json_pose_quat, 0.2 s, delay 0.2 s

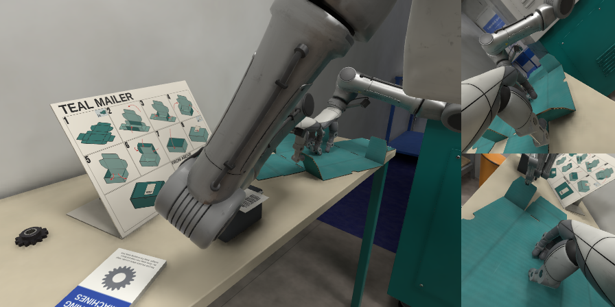R 568 -195 18, -6 1 -100, 3 100 0, 25, tips 15 31 133, 24 71 135, 6 73 134, -11 75 131. L 454 -31 71, 15 -31 -94, -17 93 -33, 27, tips 15 -20 122, 16 -81 124, 7 -47 80, -11 -43 71. Base. Camera -145 513 372, 84 -41 -36, -44 -90 -1
{"right": {"position": [0.568, -0.195, 0.018], "rotation": [0.031, -0.013, -0.999, -0.002], "gripper": 0.025, "thumb": [0.015, 0.031, 0.133], "index": [0.024, 0.071, 0.135], "middle": [0.006, 0.073, 0.134], "ring": [-0.011, 0.075, 0.131]}, "left": {"position": [0.454, -0.031, 0.071], "rotation": [0.058, -0.098, 0.980, -0.163], "gripper": 0.027, "thumb": [0.015, -0.020, 0.122], "index": [0.016, -0.081, 0.124], "middle": [0.007, -0.047, 0.080], "ring": [-0.011, -0.043, 0.071]}, "base": [0.000, 0.000, 0.000]}

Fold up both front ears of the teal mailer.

{"right": {"position": [0.567, -0.197, 0.012], "rotation": [0.034, -0.014, -0.999, -0.001], "gripper": 0.030, "thumb": [0.014, 0.028, 0.134], "index": [0.025, 0.073, 0.136], "middle": [0.006, 0.073, 0.135], "ring": [-0.012, 0.075, 0.131]}, "left": {"position": [0.450, -0.086, 0.062], "rotation": [0.059, -0.099, 0.980, -0.162], "gripper": 0.019, "thumb": [0.016, -0.027, 0.122], "index": [0.018, -0.074, 0.124], "middle": [0.007, -0.047, 0.081], "ring": [-0.011, -0.043, 0.072]}}
